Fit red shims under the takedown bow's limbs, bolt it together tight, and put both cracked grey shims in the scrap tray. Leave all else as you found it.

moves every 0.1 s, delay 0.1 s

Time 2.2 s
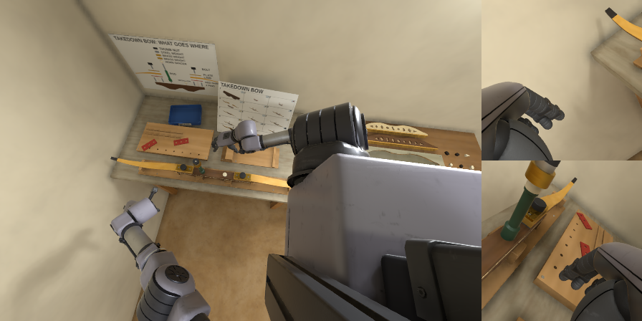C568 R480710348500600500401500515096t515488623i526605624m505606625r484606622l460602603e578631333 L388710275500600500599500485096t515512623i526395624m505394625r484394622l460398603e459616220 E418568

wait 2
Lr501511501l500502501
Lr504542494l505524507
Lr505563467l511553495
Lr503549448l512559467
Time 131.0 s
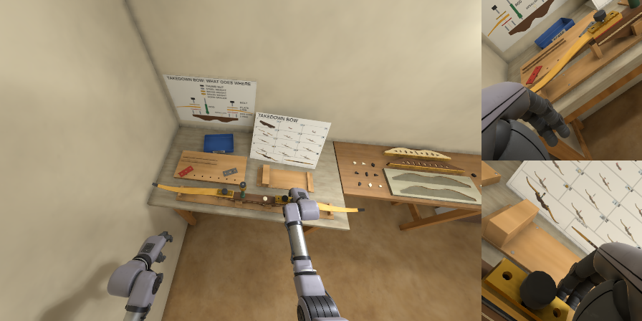C558 R568720322500600500514500599032t515523624i523571625m505571625r488543556l472540551e553655220 L423707267500600500490500401051t514486625i523420626m505422625r489460566l473463559e424646163 E500558

Lt501519500i502481500m500531472
Lt501522498i502480498m500530456
Lt500516498i501486498m500516463
Lt500508498m500504483
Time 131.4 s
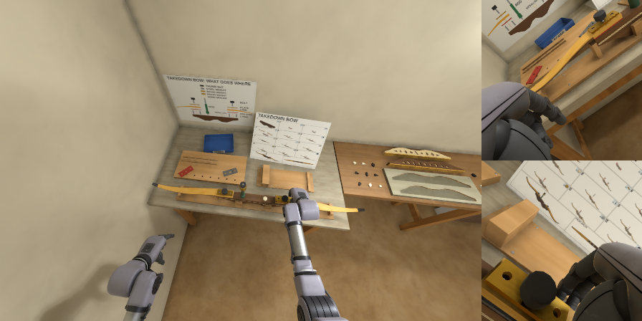C558 R568720322500600500514500599032t515523624i523571625m505571625r488543556l472540551e553655220 L423707267500600500490500401068t515509624i526397625m505456581r489460566l473463559e424646163 E500558

Lm500501494
Lm500500497
Lm500500497
R500497501t502520495i499489498m500490497
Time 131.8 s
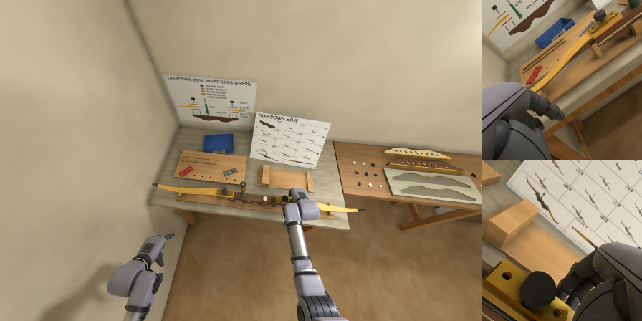C558 R568720322500600500514500599032t515523624i523571625m505571625r488543556l472540551e553655220 L423707267500600500490500401071t515512623i526395625m505457575r489460566l473463559e424646163 E500558

R500490501t502518495i499490497
R500482500t502518496i499491498
R500475500t502517496m500491497
R501469499500499500500t502520495i499490498m500490497
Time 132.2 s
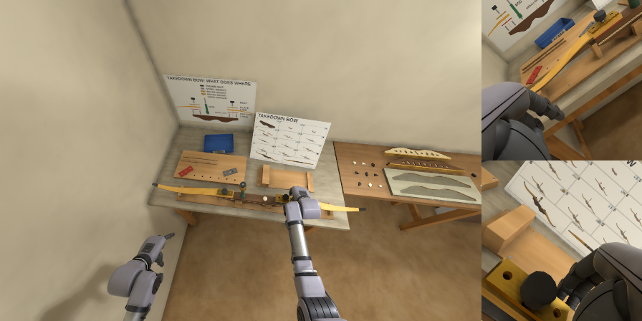C558 R568713322501600500514500599033t515523624i523571625m505571625r488543556l472540551e553656219 L423707267500600500490500401071t515512623i526395625m505457575r489460566l473463559e424646163 E500558

R503465498500497500500
R507463495500494500500
R510461492500492500500
R510465492500491500500
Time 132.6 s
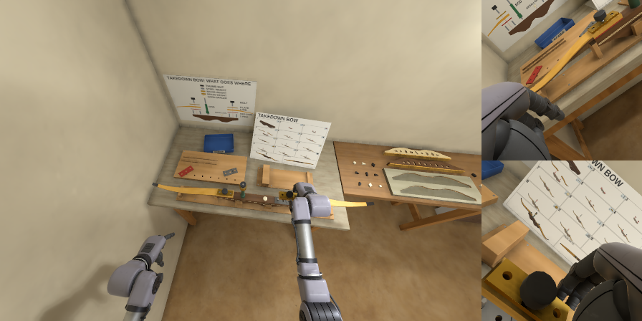C558 R571698320501600501506499600033t515523624i523571625m505571625r488543556l472540551e556656216 L423707267501600500490500401071t515512623i526395625m505457575r489460566l473463559e424646163 E500558

R506480495499494500500
Rt502519495m500491497
hold
hold
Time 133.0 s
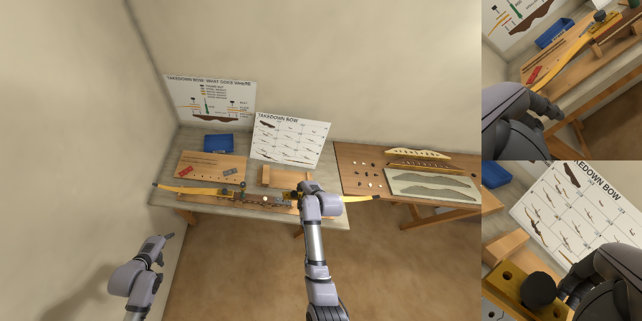C558 R572693319501600500501500600033t515523624i523571625m505571625r488543556l472540551e559656216 L423707267500600500490500401071t515512623i526395625m505457575r489460566l473463559e424646163 E500558

R501499500
hold
Rt503520495m500490497 B500495495
B500486485
B500473471
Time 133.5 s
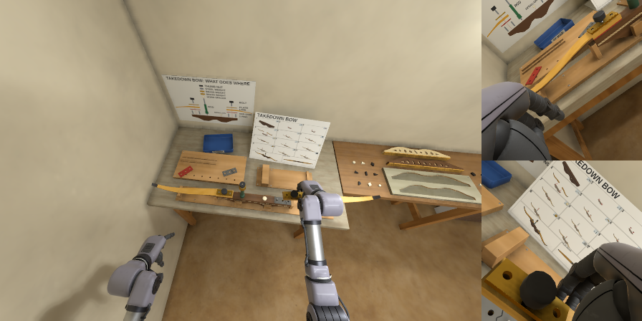C558 R575693318500600500502500600033t516523624i523571625m505570625r488543556l472540551e561656215 L426707268500600500488500401071t515512623i526395625m505457575r489460566l473463559e425646164 E500558

B500460457
B499449446
B498443439
Rt501519495m500491497 B497437432
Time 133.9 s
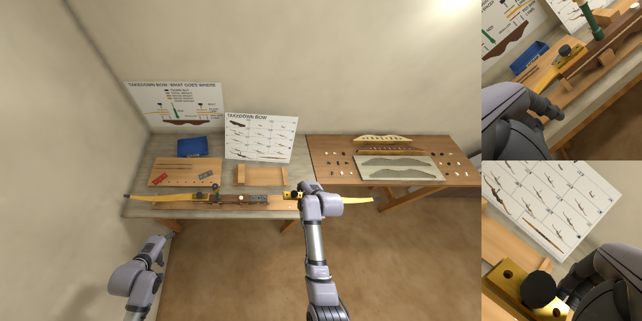C558 R581692316500600500505500600032t516523624i523571625m505570625r488543556l472540551e565655214 L431706270500600500486500401071t515512623i526395625m505457575r489460566l473463559e428645166 E500558

B496436430
B496436430
B497439434
B498445440
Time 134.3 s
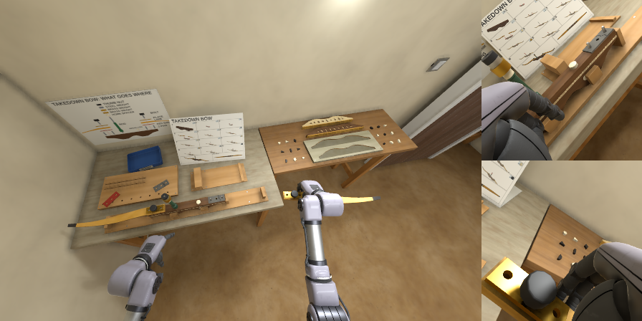C558 R584690319500600500504500600033t516523624i523571625m505570625r488543556l472540551e567654216 L433705272500600500486500401071t515512623i526395625m505457575r489460566l473463559e430644168 E500558

B498452447
B499463459
B500475473
B500488487
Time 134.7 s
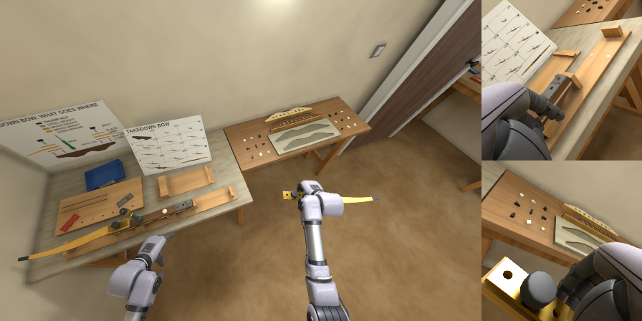C558 R574690320500600500502500600033t516523624i523571625m505570625r488543556l472540551e560654218 L425705270500600500488500401071t515512623i526395625m505457575r489460566l473463559e424644167 E500558

hold
hold
hold
hold
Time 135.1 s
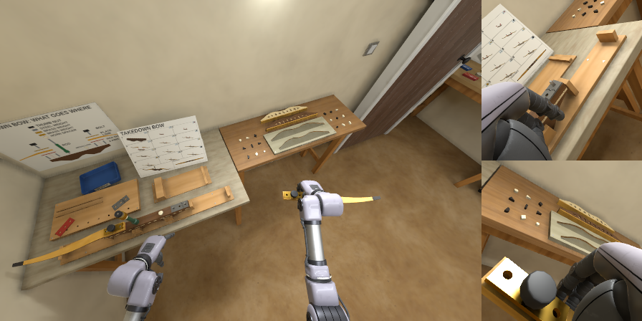C558 R570690322500600500499500600033t516523624i523571625m505570625r488543556l472540551e559653219 L422704267500600500492500400071t515512623i526395625m505457575r489460566l473463559e425643164 E500558

hold
hold
L499501520500493500500t500492502i500502501
L499502539500486500500t500489501i499506501
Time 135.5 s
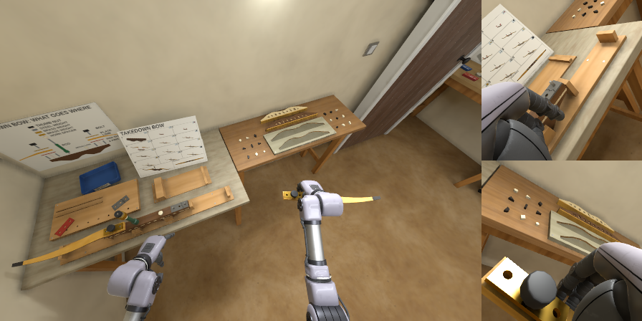C558 R570690322501600500499500600033t516523624i523571625m505570625r488543556l472540551e559653219 L422705270500600500496500400069t515510623i526395625m505457575r489460566l473463559e427645166 E500558

L500502549500483500500t500487501i499509501
L499502548500483501500t500489497i499509500
L498502548500483501500t500489492i499507499
L499502548500483501500t500490487i499507496
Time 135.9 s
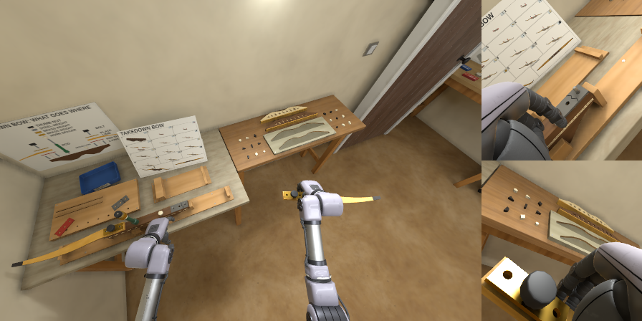C558 R570690322501600500499500600033t516523624i523571625m505570625r488543556l472540551e559653219 L421706290501600500520500402046t515493621i525408626m505457575r489460566l473463559e437653186 E500558

L499502549500483501500t500491487i499508492
L499502548500483501500t500497494i499509489
L498502548500483501500t500497496i499509487
L498501545501484501500i500504493
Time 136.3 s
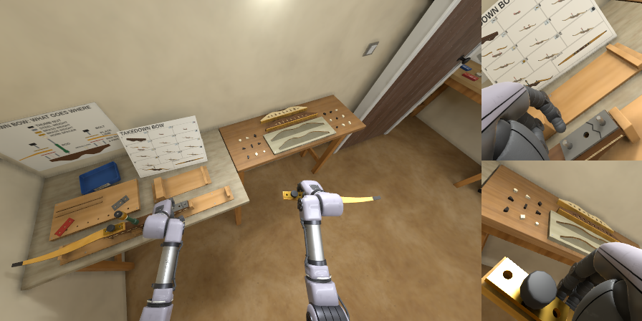C558 R570690322501600500499500600033t516523624i523571625m505570625r488543556l472540551e559653219 L420707310500600499543499410031t515485610i524421614m505457575r489460566l473463559e444654208 E500558

Rt500519495 L500500529501490500500t500500499i500500499
L500500511500496500500t501494499i500504500m500500498r500500499l500500499
Lt500499500i500501498m500500499r500499500l500499500
Lt500497500i500504498r500500499
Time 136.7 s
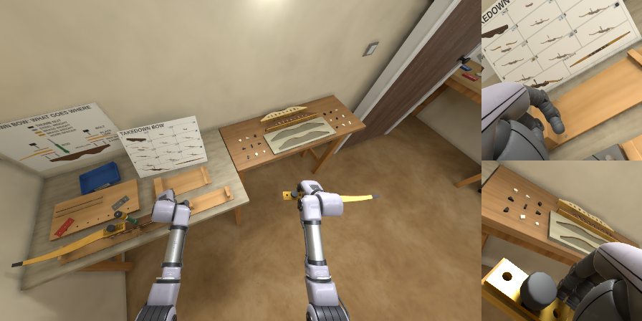C558 R570690322501600500499500600032t514523624i523570625m505571625r488543556l472540551e559653219 L420707317500600499552499414026t516481608i523425611m505457573r489460565l473463559e446653217 E500558

Lt499503500i500499499m500500501r500500501l500500501
Lt500502500
hold
L499500500
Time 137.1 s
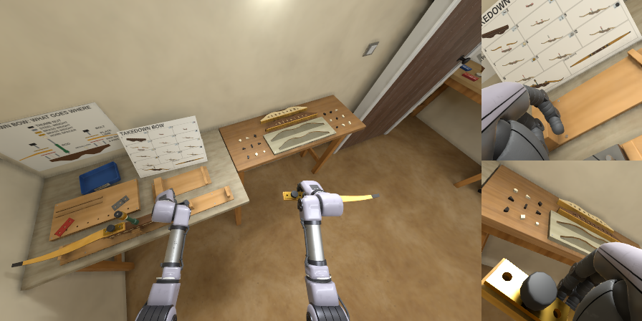C558 R570690322501600500499500600032t514523624i523570625m505571625r488543556l472540551e559653219 L420707318500600500552500414028t516483608i524424610m505457574r489460566l473462560e446653217 E500558

Rt503518496i499491498
hold
hold
L500512500
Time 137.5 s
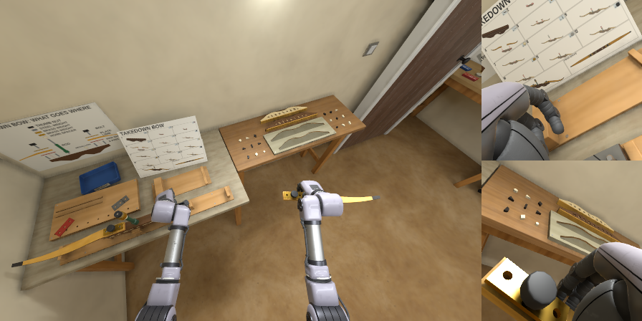C558 R570690322501600500499500600033t515523624i523570625m505570625r488543556l472540551e559653219 L420707318500600500552500414028t516483608i524424610m505457574r489460566l473462560e446653217 E500558

L500523500
L500527500
L500524501501500501500
L500521500
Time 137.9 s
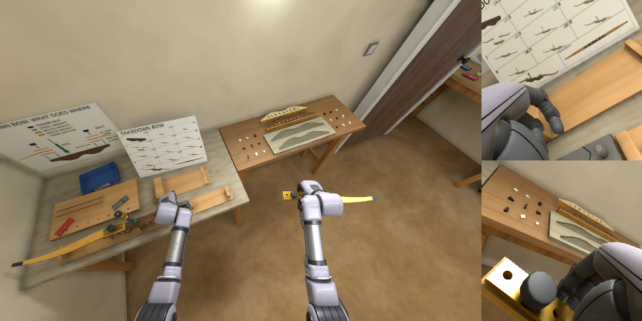C558 R570690322501600500499500600033t515523624i523570625m505570625r488543556l472540551e559653219 L420717318500600500552500414028t516483608i524424610m505457574r489460566l473462560e446653218 E500558

L501517499
L500512500
L500508501
L500504501
